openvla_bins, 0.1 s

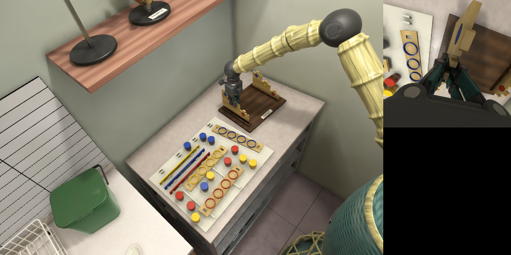R 238 -139 1342, 16 62 77, 74 -59 32, 8. Base. Camera 1123, -16 -61 -77

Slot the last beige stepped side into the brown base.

129 129 131 128 129 129 14 128 128 128
